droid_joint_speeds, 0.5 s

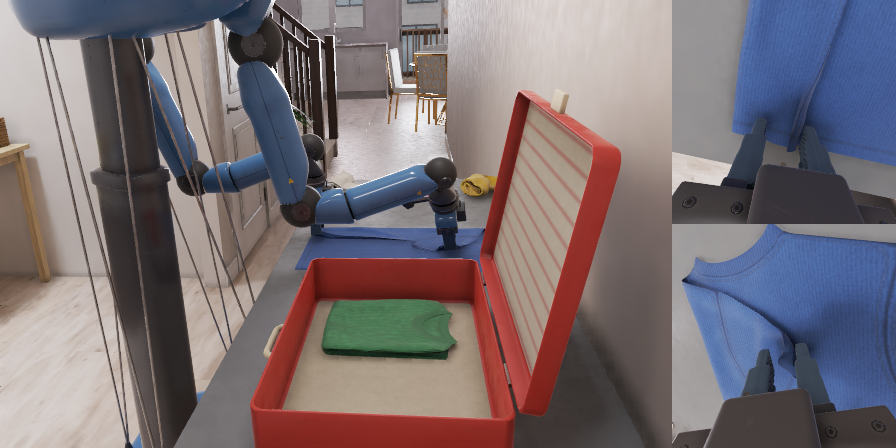R joints 51 6 102 25 -94 16, 426 -493 36, 46 11 -88, -77 -45 -45, 25. L joints -56 13 96 -5 -108 -6, 340 -137 35, 9 3 -100, -86 -50 -9, 36. Torso joints 667. Base. Camera -857 -1138 574, 75 58 -32, 60 -80 -4

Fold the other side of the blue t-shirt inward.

[-0.01, 0.02, 0.17, -0.14, -0.21, 0.05, 0.61, 0.06, -0.04, 0.18, 0.16, -0.03, -0.01, 0.62, 0.000, 0.000, 0.000, 0.000]
